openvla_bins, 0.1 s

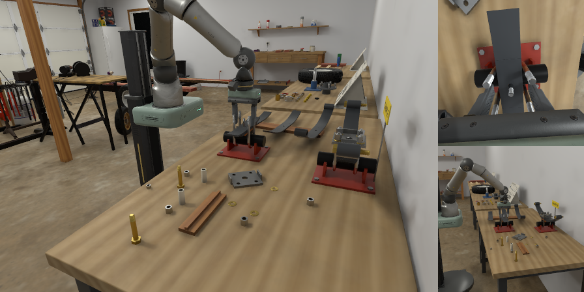R 95 -92 1011, 3 93 37, -90 -14 42, 59. Base. Camera 1216, -3 -93 -37

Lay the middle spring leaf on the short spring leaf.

128 111 122 128 128 128 136 128 128 128
